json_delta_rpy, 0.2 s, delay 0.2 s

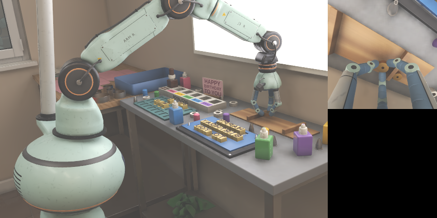R 581 -173 38, 1 0 -100, 3 100 0, 22, tips 0 -18 146, 18 9 146, -17 10 146. Base. Camera -303 -1029 471, 45 84 -31, 86 -50 -9

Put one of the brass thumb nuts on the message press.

{"arm": {"position": {"x": -7.9, "y": -5.1, "z": 2.8}, "rotation": {"roll": 0.0, "pitch": -0.2, "yaw": -6.9}, "grip": 0.05, "thumb": {"thumb_x": 0.0, "thumb_y": 1.8, "thumb_z": -0.6}, "index": {"index_x": -2.5, "index_y": -0.9, "index_z": -1.0}, "middle": {"middle_x": 1.4, "middle_y": -0.5, "middle_z": -0.7}}}
